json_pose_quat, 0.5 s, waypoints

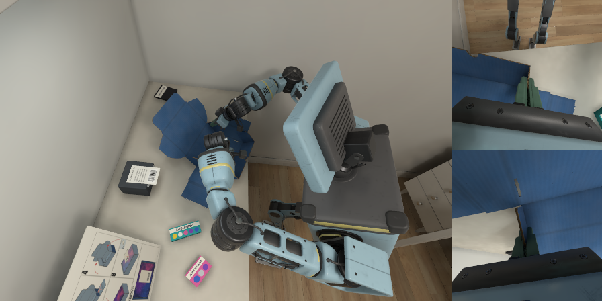R 609 -254 61, 56 -6 -82, 10 99 0, 3. L 448 -8 63, -42 4 -91, 10 99 0, 2. Base. Camera 447 405 863, 6 -55 -83, -96 -27 11
{"right": {"position": [0.609, -0.254, 0.061], "rotation": [0.296, 0.049, 0.954, -0.017], "gripper": 0.003}, "left": {"position": [0.448, -0.008, 0.063], "rotation": [0.215, -0.051, -0.975, -0.010], "gripper": 0.002}, "base": [0.000, 0.000, 0.000]}

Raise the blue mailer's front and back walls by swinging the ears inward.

{"right": {"position": [0.588, -0.251, 0.055], "rotation": [0.303, 0.045, 0.952, -0.019], "gripper": 0.004}, "left": {"position": [0.476, -0.011, 0.058], "rotation": [0.216, -0.048, -0.975, -0.010], "gripper": 0.004}}
